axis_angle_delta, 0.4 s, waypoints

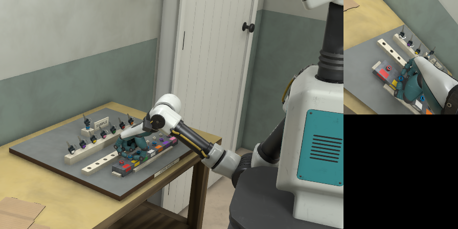R 530 -296 44, 0 0 -100, 99 -10 0, 11, tips 17 28 106, 17 65 108, 7 44 69, -10 41 60, -22 41 55. Base. Camera 79 1024 773, 23 -90 -38, -96 -28 9

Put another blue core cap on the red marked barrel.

position: 0.0 -0.3 1.5; rotation: 0.10 0.16 -0.98 0.5; thumb: 0.0 0.0 0.1; index: 0.0 0.0 0.0; middle: -0.1 0.0 0.5; ring: 0.0 0.0 0.3; little: 0.0 0.0 0.2
